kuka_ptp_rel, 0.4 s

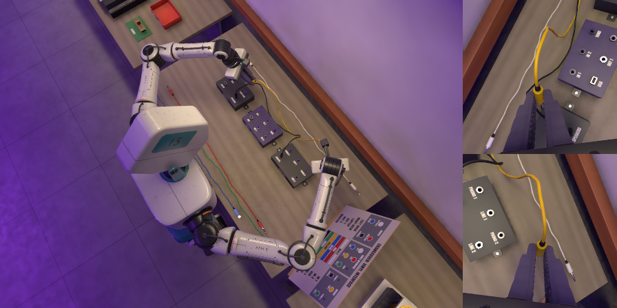R joints 98 48 -87 88 89 -79 -20, 594 -246 213, 32 14 -94, 83 -52 21, 12. L joints 89 59 -76 101 88 -76 -15, 552 255 214, 37 -25 -90, -80 -58 -17, 12. Torso joints 405. Base. Camera 139 -371 1459, 11 29 -95, 84 -53 -6

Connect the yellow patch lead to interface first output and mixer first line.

R: PTP_REL {A1 -5.60, A2 6.83, A3 3.15, A4 14.58, A5 -2.86, A6 12.88, A7 17.61}
R: GRIP(0.5)
L: PTP_REL {A1 -6.71, A2 4.80, A3 1.72, A4 17.38, A5 -8.34, A6 14.68, A7 23.25}
L: GRIP(0.1)
